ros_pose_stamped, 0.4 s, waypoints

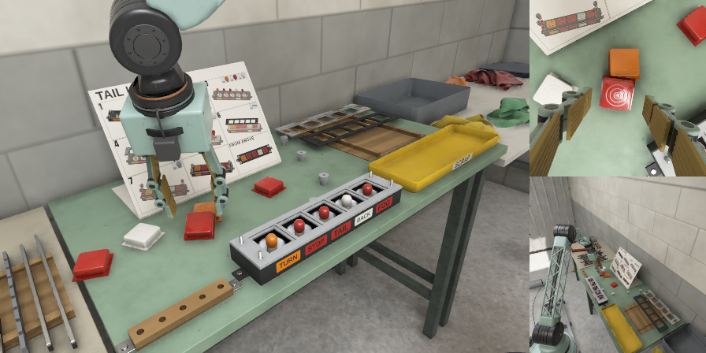R 872 65 80, 6 -30 -95, -98 -21 0, 80. Base. Camera 606 619 444, 19 -86 -46, -98 -19 -5
pose: {position: {x: 0.8716, y: 0.0651, z: 0.0795}, orientation: {x: 0.768, y: -0.621, z: 0.120, w: 0.098}}
gripper: {position: 0.0805}
base: {forward: 0.0000, left: 0.0000, turn_left: 0.000}

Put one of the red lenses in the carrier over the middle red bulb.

pose: {position: {x: 0.8749, y: 0.0512, z: 0.0372}, orientation: {x: 0.773, y: -0.618, z: 0.113, w: 0.090}}
gripper: {position: 0.0715}
base: {forward: 0.0000, left: 0.0001, turn_left: 0.000}
